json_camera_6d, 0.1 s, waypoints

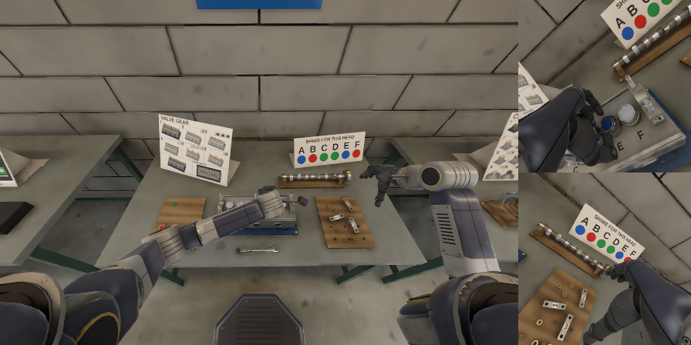R 390 57 606, 0 65 76, 0 -76 65, 96, tips 15 -12 123, 21 106 124, 4 106 125, -13 107 122, -28 104 102. L 54 134 720, 4 64 77, 1 77 -64, 19, tips 17 -23 107, 17 -71 108, 6 -44 68, -10 -41 60, -21 -40 54. Base. Head 0 49. Camera 741, 0 -66 -75
{"right": {"position": [0.390, 0.057, 0.606], "rotation": [-1.000, 0.000, 0.000, 0.000, -0.756, 0.655], "gripper": 0.096, "thumb": [0.015, -0.012, 0.123], "index": [0.021, 0.106, 0.124], "middle": [0.004, 0.106, 0.125], "ring": [-0.013, 0.107, 0.122], "little": [-0.028, 0.104, 0.102]}, "left": {"position": [0.054, 0.134, 0.720], "rotation": [0.999, -0.033, -0.021, 0.012, 0.767, -0.642], "gripper": 0.019, "thumb": [0.017, -0.023, 0.107], "index": [0.017, -0.071, 0.108], "middle": [0.006, -0.044, 0.068], "ring": [-0.010, -0.041, 0.060], "little": [-0.021, -0.040, 0.054]}, "base": [0.000, 0.000, 0.000], "head": [0.001, 0.851]}

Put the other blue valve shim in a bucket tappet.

{"right": {"position": [0.390, 0.057, 0.606], "rotation": [-1.000, 0.000, 0.001, 0.001, -0.753, 0.658], "gripper": 0.096, "thumb": [0.015, -0.012, 0.123], "index": [0.021, 0.106, 0.124], "middle": [0.004, 0.106, 0.125], "ring": [-0.013, 0.107, 0.122], "little": [-0.028, 0.104, 0.102]}, "left": {"position": [0.054, 0.134, 0.720], "rotation": [0.999, -0.033, -0.021, 0.012, 0.767, -0.641], "gripper": 0.021, "thumb": [0.017, -0.022, 0.107], "index": [0.017, -0.072, 0.108], "middle": [0.006, -0.044, 0.072], "ring": [-0.010, -0.042, 0.061], "little": [-0.021, -0.039, 0.056]}, "base": [0.000, 0.000, 0.000], "head": [-0.005, 0.851]}
